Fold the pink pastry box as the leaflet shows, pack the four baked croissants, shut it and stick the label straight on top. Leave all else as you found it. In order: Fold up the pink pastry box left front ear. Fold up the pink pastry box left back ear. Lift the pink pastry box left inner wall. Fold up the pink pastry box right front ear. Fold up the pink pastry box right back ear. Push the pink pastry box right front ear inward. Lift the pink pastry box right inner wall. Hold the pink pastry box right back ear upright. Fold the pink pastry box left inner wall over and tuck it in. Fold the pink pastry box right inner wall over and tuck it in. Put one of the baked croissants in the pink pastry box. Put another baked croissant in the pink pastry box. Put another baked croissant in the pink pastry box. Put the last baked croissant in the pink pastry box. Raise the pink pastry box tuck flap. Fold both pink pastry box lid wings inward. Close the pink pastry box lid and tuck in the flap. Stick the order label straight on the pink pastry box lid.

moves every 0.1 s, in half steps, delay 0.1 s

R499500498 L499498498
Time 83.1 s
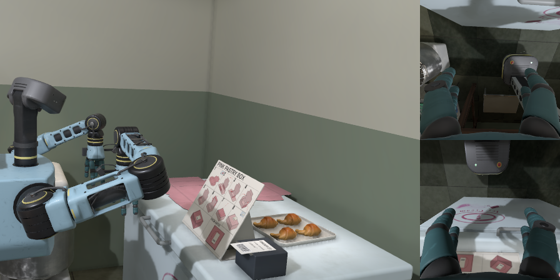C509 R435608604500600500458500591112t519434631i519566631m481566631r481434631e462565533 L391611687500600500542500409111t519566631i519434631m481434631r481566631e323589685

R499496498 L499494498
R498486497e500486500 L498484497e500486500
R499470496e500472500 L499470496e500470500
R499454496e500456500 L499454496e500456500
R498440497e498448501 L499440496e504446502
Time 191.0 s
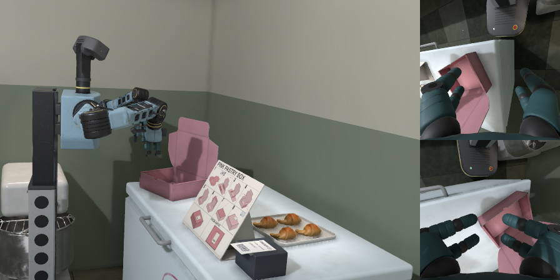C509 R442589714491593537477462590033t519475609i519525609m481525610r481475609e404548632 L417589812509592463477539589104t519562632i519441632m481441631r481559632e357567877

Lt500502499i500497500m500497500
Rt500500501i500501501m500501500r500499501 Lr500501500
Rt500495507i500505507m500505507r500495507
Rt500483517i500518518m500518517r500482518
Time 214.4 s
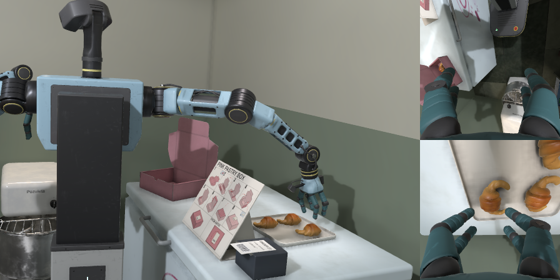C509 R599620648522597510461500592050t519467631i519533631m481533632r481467631e524525625 L344565683538592508410539480111t519566631i519434631m481434631r481566631e277542626

R498586501e500586520
R498568501e492576513
R497542500
hold
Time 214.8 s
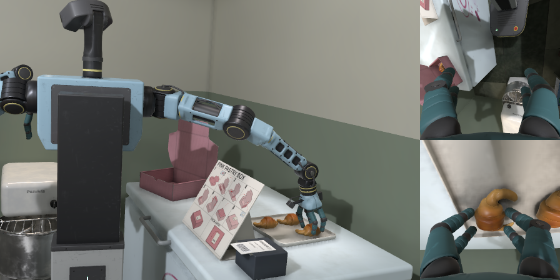C509 R599634648522597510462500592050t519467631i519533631m481533632r481467631e524539628 L344565684538592508410538480111t519566631i519434631m481434631r481566631e277542626

hold
hold
hold
Rt500506500i500494500m500494500r500506500
Rt500501500i500498500m500497500r500502500
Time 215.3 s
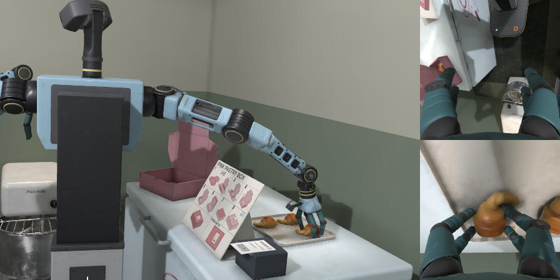C509 R599636648522597509462500592050t519467631i519533631m481533632r481467631e523542629 L344565684538592508410538480111t519566631i519434631m481434631r481566631e277542626

Rt500504500i500494499m500494499r500506499
Rt500505500i500494500m500494500r500506500
hold
Rt500505500i500495500m500495500r500505500
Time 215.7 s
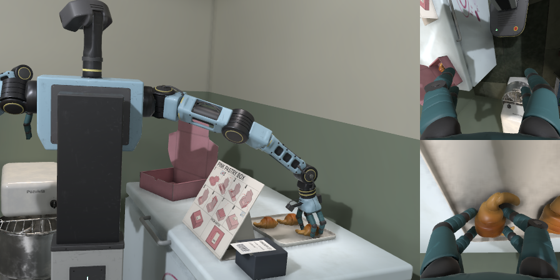C509 R599636648522597509462500592038t519472631i519527631m481528632r481473631e523542629 L344565684538592508410538480111t519566631i519434631m481434631r481566631e277542626

Rt500506500i500495500m500494500r500505500
Rt500501499i500498499m500497499r500502499
Rt500504499i500493498m500492498r500507498
Rt500504499i500492498m500492498r500507498
hold
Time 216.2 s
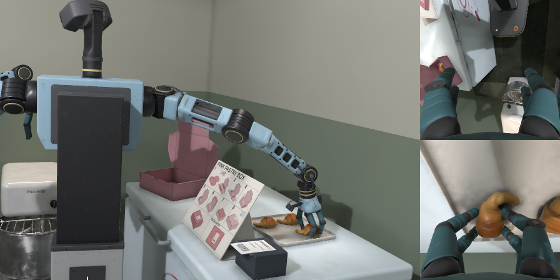C509 R599636648522597509462500592033t519475631i519524631m481524631r481476631e523542629 L344565684538592508410538480111t519566631i519434631m481434631r481566631e277542626

hold
Rr500505499
Rt500503499
R499490498r500505499
R498446497e501460470
R497394500500498500500
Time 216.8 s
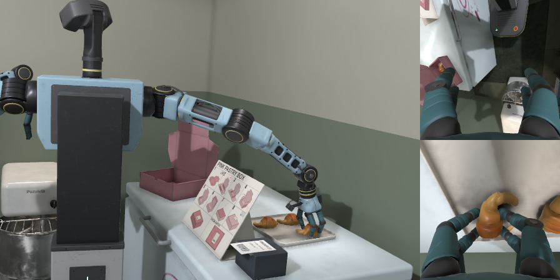C509 R599635649522597509462500592027t519478630i519521631m481521631r481479631e523542628 L344565684538592508410538480111t519566631i519434631m481434631r481566631e277542626

R485356510500494500500
R469346529500488497500
R439374559500476497500m500496499e482378464
R413406587499466496500
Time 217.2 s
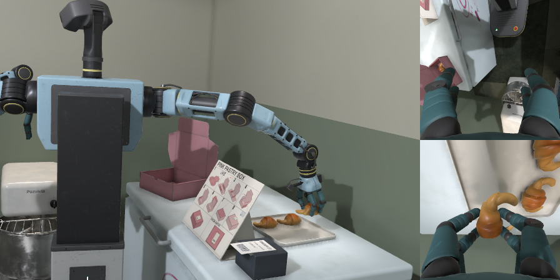C509 R597614651523597510458501591027t519478630i519521631m481521631r481479630e523527620 L344565683538592508410538480111t519566631i519434631m481434631r481566631e277542626

R392438607500458497500
R382454614500454497500
R381462615500452497500
R380464613500452497500
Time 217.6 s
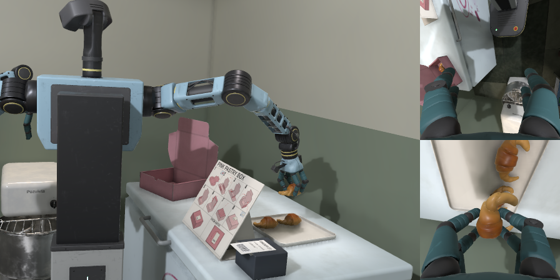C509 R580603668523596514439503579026t519478630i519520630m481521631r481479630e519510618 L344565684537592508410538480111t519566631i519434631m481434631r481566631e277542626

R380464613500452497500
R380464613500452497500
R377466613500452497500
R376470611500452497500
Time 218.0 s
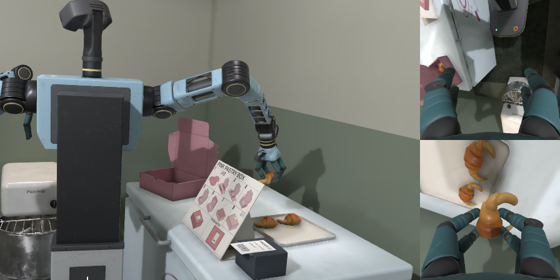C509 R561597686521596519421505560026t519478630i519520630m481521631r481479630e518503621 L344565684538592508410538480111t519566631i519434631m481434631r481566631e277542626

R370474608500452497500
R367482603499452496500
R361490595499452496500
R358496590500452497500
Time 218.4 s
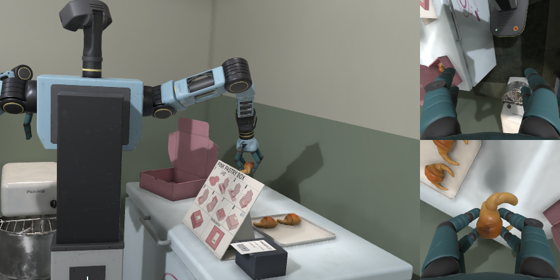C509 R541593704518596523407508537026t519478630i519520630m481521631r481480630e519500627 L344565684538592508410538480111t519566631i519434631m481434631r481566631e277542626

R355504582500452497500t500502500
R351508577500454497500
R352512574500454497500
R353514576500454497500t500502500i500496499m500496499r500504499
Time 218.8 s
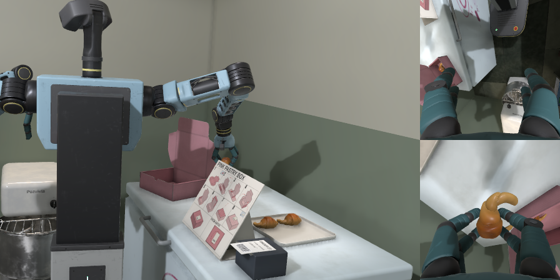C509 R517594719513596526401510511026t519478631i519520630m481520631r481480630e522504637 L344565684538592508410538480111t519566631i519434631m481434631r481566631e277542626

R359518584500452497500
R366520591501452494500
R375524604501452494500t500503499m500496499
R384528613502452496500
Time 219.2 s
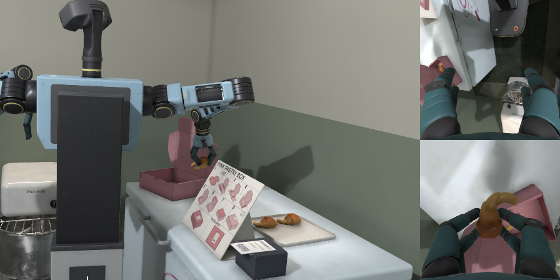C509 R494597733508595529402513485024t519479631i519519630m481520630r481480630e525515653 L344565684538592508410538480111t519566631i519434631m481434631r481566631e277542625

R395532622500452497500t500502500i500497500
R406534629500454497500m500497500r500503500
R412536635501454494500i500498500m500498500e422604618
R416538637501454494500e405588615
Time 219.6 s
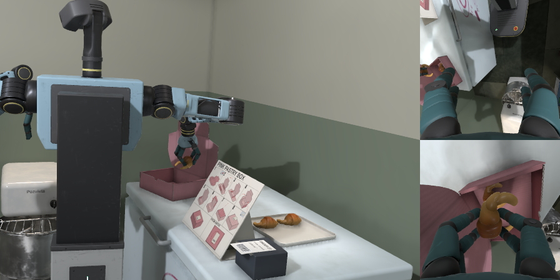C509 R477603754502596529410514459024t519479631i519519631m481519631r481480631e520536672 L344565684538592508410538480111t519566631i519434631m481434631r481566631e276542625

R417538638501452494500r500502500
R422534632501456494500
R444524594502468496500t500501500i500499500m500498500
R470512551
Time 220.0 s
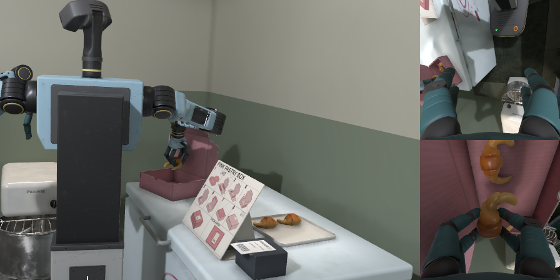C509 R464609776497596528424516437024t519479631i519519631m481520631r481480631e503549691 L344565684538592508410538480111t519566631i519434631m481434631r481566631e276542625

Rm500499500
hold
hold
Rr500502500
